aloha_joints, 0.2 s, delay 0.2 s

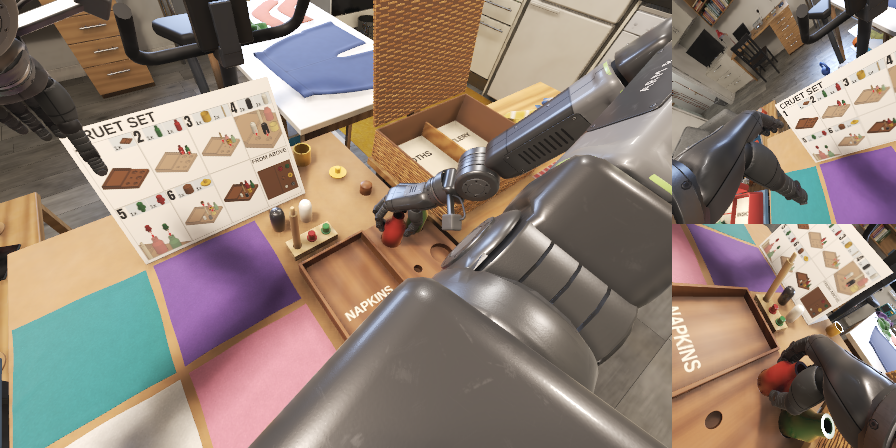R joints 14 118 -72 126 77 9 3, 228 -442 73, -1 0 -100, 93 36 0, 40, tips 15 19 124, 24 73 125, 6 74 125, -10 42 56, -22 42 51. L joints 87 1 -57 83 41 -108 61, 532 -53 344, 0 0 -100, -100 0 0, 96, tips 15 12 123, 21 -106 124, 4 -106 125, -13 -107 122, -28 -104 102. Torso joints 287. Base. Head -46 52. Camera 65 -58 609, 40 -44 -80, -72 -70 3
[1.520, 0.023, -0.998, 1.448, 0.723, -1.880, 1.060, 1.00, 0.015, 0.012, 0.123, 0.021, -0.106, 0.124, 0.004, -0.106, 0.125, -0.013, -0.107, 0.122, -0.028, -0.104, 0.102, 0.246, 2.052, -1.260, 2.199, 1.337, 0.159, 0.047, 0.41, 0.015, 0.019, 0.124, 0.024, 0.073, 0.125, 0.006, 0.074, 0.125, -0.010, 0.042, 0.056, -0.022, 0.042, 0.051, 0.287, 0.000, 0.000, 0.000, -0.801, 0.899]

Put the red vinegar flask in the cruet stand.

[1.520, 0.023, -0.998, 1.448, 0.723, -1.880, 1.060, 1.00, 0.015, 0.012, 0.123, 0.021, -0.106, 0.124, 0.004, -0.106, 0.125, -0.013, -0.107, 0.122, -0.028, -0.104, 0.102, 0.283, 2.019, -1.291, 2.183, 1.367, 0.140, -0.004, 0.26, 0.017, 0.042, 0.119, 0.023, 0.061, 0.123, 0.006, 0.062, 0.122, -0.010, 0.042, 0.056, -0.021, 0.041, 0.052, 0.287, 0.000, 0.000, 0.000, -0.801, 0.899]
